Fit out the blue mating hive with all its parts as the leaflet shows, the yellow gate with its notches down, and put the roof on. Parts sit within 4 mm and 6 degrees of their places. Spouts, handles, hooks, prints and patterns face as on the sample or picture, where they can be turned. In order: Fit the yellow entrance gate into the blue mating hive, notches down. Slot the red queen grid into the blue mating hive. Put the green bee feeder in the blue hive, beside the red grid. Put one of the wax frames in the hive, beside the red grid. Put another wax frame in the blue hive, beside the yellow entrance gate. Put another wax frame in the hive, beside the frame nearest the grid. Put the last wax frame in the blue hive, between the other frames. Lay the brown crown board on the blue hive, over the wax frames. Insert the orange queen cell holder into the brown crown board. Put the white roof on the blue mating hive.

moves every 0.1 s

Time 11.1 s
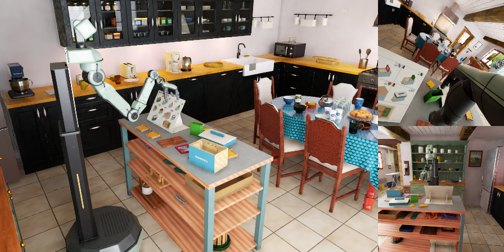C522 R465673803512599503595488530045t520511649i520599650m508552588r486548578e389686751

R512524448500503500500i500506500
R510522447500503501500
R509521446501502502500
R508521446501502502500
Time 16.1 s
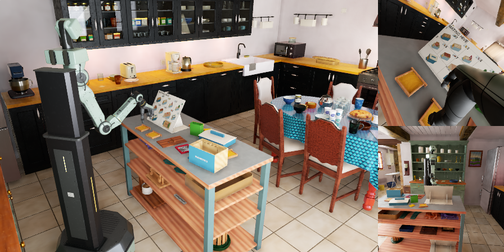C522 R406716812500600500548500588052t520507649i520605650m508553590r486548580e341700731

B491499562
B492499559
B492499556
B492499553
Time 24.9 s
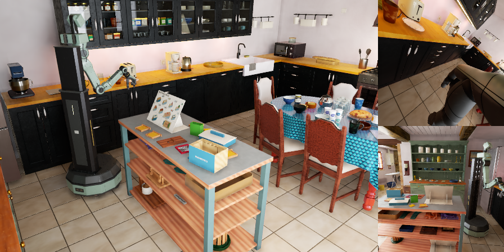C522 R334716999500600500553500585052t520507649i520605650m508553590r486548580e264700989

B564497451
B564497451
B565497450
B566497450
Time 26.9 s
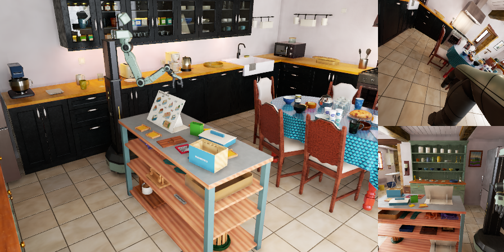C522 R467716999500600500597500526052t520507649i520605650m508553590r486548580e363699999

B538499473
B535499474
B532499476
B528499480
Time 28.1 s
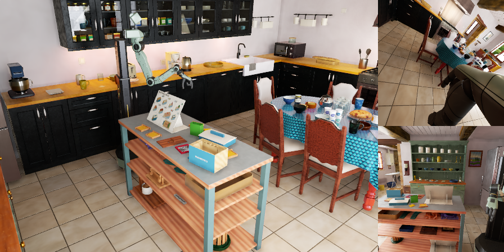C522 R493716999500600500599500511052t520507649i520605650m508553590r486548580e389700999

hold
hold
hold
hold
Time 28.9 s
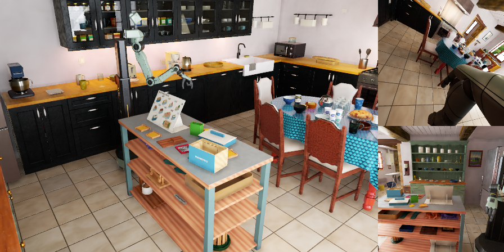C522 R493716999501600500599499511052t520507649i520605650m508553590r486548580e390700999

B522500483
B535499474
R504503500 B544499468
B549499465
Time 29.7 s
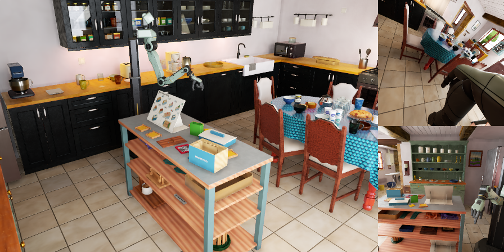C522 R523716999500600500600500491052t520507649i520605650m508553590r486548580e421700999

B513500491
R498498501 B507500500
B514500508
B527500517
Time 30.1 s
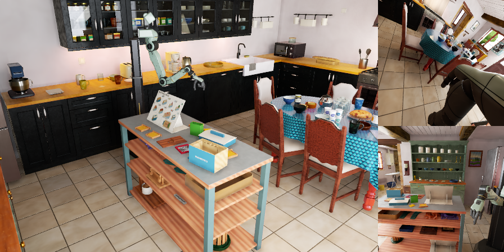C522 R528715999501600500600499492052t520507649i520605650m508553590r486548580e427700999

B539501526
R507504502 B547502533
B552502535
R498499502 B552502533
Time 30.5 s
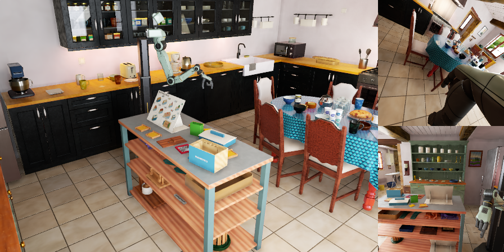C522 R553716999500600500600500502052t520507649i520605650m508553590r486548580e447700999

B549502532
B544501528
R500500499 B535501521
B524501516
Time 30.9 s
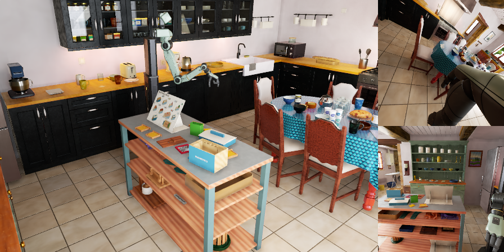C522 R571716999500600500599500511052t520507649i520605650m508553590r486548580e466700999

B510500508
R496497498 B496500505
B482500514
B470500527
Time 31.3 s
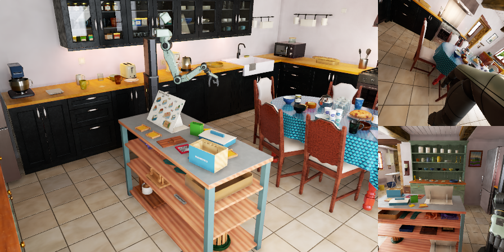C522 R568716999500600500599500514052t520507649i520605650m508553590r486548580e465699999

R498499501 B460499538
B453498546
B450498549
B451498545
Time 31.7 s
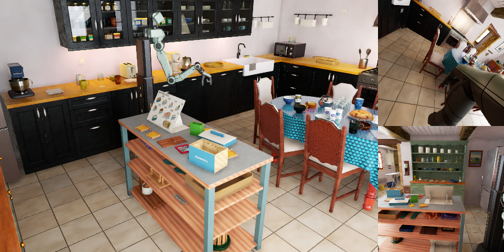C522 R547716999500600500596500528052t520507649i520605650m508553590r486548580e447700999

B456499540
B465499532
B478500522
hold
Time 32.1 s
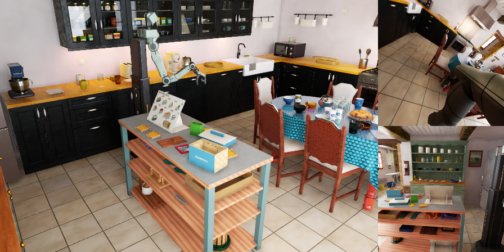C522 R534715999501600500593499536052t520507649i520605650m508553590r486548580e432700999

R503502501 B501500498
B505500492
B508500487
B512500483
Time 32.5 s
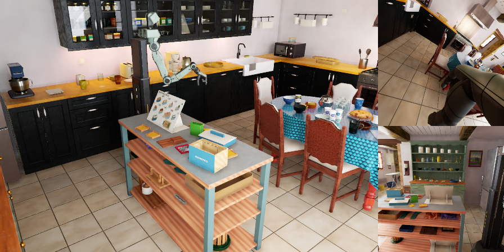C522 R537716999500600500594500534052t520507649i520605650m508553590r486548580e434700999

B515500478
R501500500 B518499474
B521499470
B524499467
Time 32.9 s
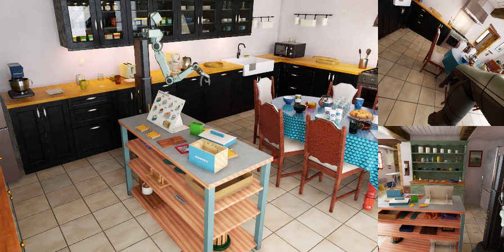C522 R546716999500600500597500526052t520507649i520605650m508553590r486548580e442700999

B526499463
B529499458
B532498455
R501501499 B535498451
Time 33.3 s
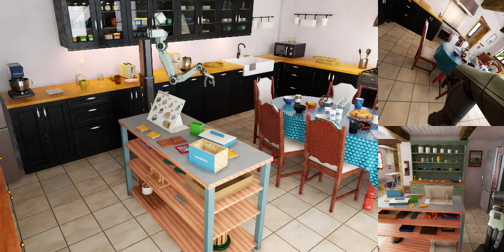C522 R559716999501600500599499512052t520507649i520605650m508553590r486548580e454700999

R501501499 B537498449
B539498447
B541498444
B542497441
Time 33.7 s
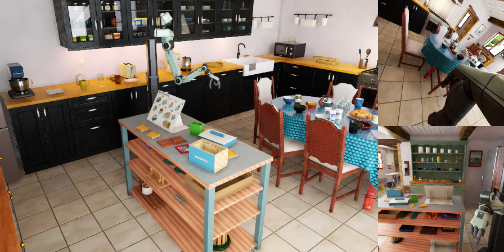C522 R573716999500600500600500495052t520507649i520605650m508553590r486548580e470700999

B544497437
B546497437
B547497436
B547497434
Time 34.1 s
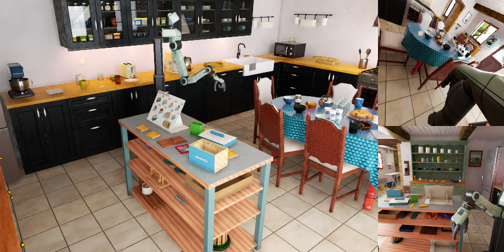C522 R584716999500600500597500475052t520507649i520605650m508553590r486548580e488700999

R500500499 B548497433
B549496432
B549496431
B549496433
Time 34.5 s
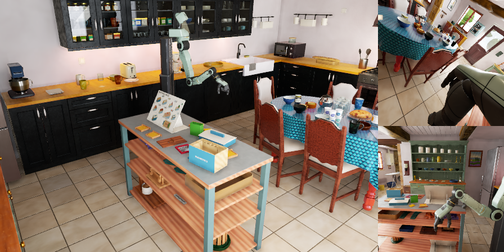C522 R589716997500600500589500455052t520507649i520605650m508553590r486548580e505699999

B549496433
B548496434
B548497435
B547497436
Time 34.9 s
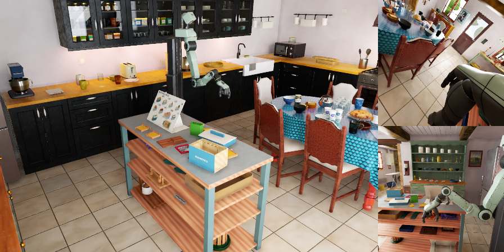C522 R588716966500600500578500437052t520507649i520605650m508553590r486548580e519699999

B546496435
B544497437
B543497442
B541497443
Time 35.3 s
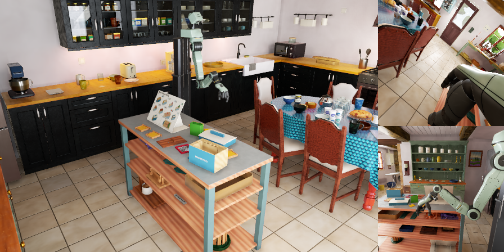C522 R581716938500600500563500423052t520507649i520605650m508553590r486548580e530699999

B540497446
B537497450
B535498454
R500500501 B532498458
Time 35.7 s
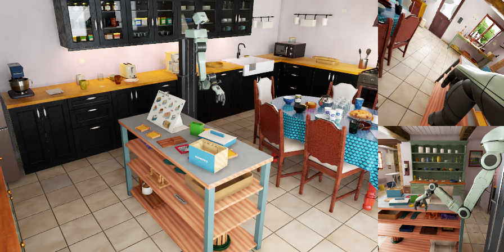C522 R571716917500600500550500413052t520507649i520605650m508553590r486548580e536699999

B530498461
B528498465
B525499470
B522499474
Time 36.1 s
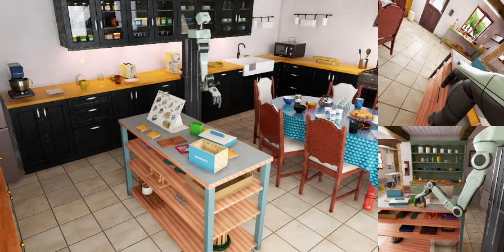C522 R562716902500600500539500408052t520507649i520605650m508553590r486548580e539700999

B518499478
R500499501 B515499481
B512499484
R501499501 B510499488
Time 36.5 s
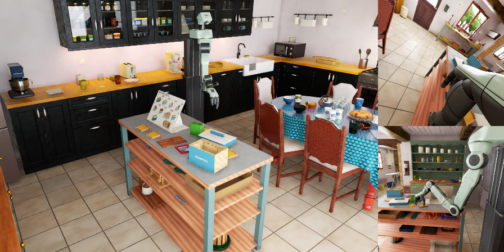C522 R557716895500600500534500406052t520507649i520605650m508553590r486548580e540700998

B506499492
B503499496
B504499493
B511499483
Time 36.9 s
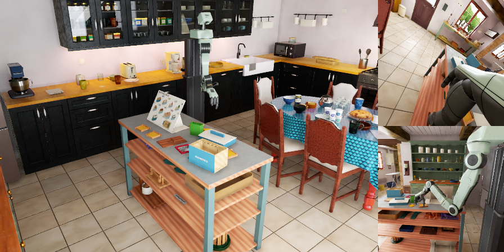C522 R555715893500600499532499405052t520507649i520605650m508553590r486548580e541700996

B522499472
R500502497 B532499466
R500503496 B539498461
B543498454
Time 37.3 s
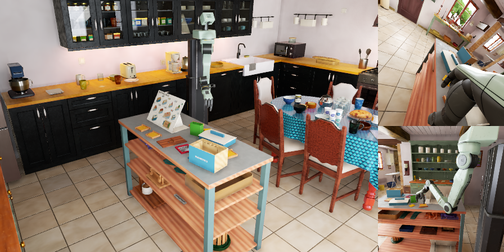C522 R541716878500600500518500402052t520507649i520605650m508553590r486548580e541700984

B546498451
B546498451
B543499453
B537499459
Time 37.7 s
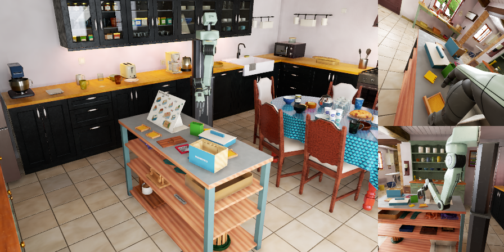C522 R523716860500600500502500400052t520507649i520605650m508553590r486548580e540700965

B530500466
B521500477
R500498502 B511500488
R501498502
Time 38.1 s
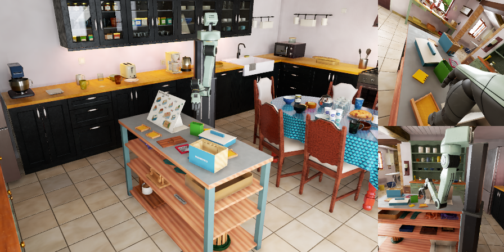C522 R516716854500600500496500400052t520507649i520605650m508553590r486548580e539699955

hold
R501499501
hold
hold
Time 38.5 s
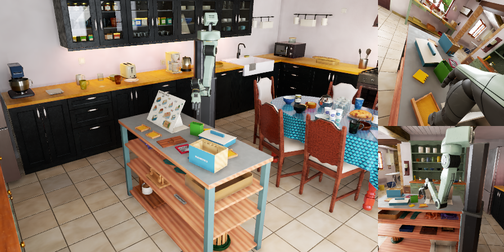C522 R516716854500600500496500400052t520507649i520605650m508553590r486548580e539700956

hold
hold
hold
B504500500
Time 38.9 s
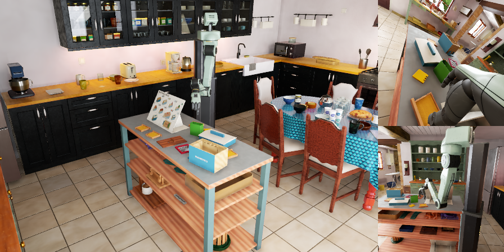C522 R516716855500600500496500400052t520507649i520605650m508553590r486548580e539700956

B515500500
B528500501
B534500504
B530500505
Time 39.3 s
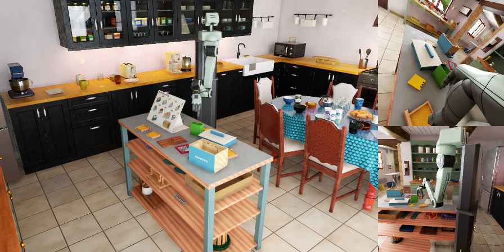C522 R518716842500600500495500400052t520507649i520605650m508553590r486548580e541700946

B517500504
hold
hold
hold
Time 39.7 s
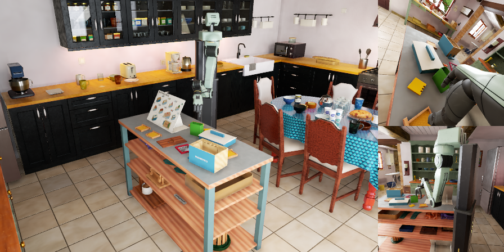C522 R520715841500600499496499400052t520507649i520605650m508553590r486548580e543699941

hold
hold
hold
hold
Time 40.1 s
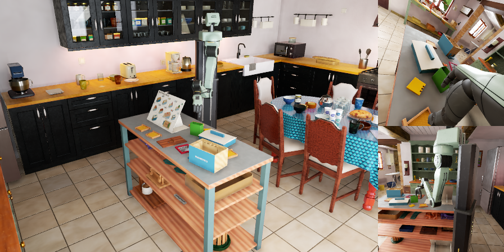C522 R519716840500600500496500400052t520507649i520605650m508553590r486548580e542700941

hold
hold
R500500499
R501495499
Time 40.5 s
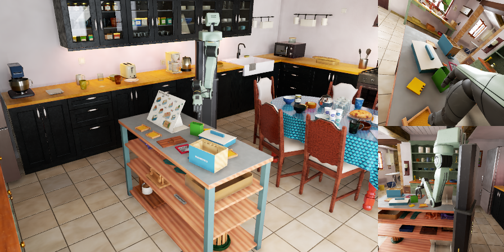C522 R519715840500600500496500400052t520507649i520605650m508553590r486548580e542700942

R503489498
R508489494500499500500
R513493488
R520506482500499500500
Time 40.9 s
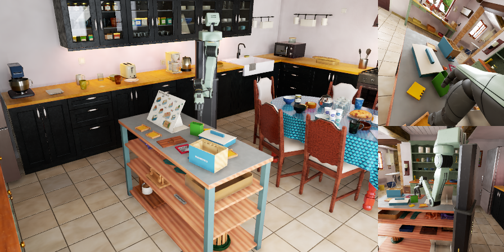C522 R524712836500600500497500400052t520507649i520605650m508553590r486548580e542698938

R525519477500498500500
R526528477
R524531479499498500500
R518531485
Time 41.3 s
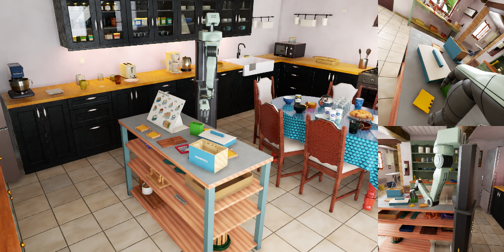C522 R534724827500600500500500400052t520507649i520605650m508553590r486548580e546698936

R512529490
R507524494
R503518497
R501512499
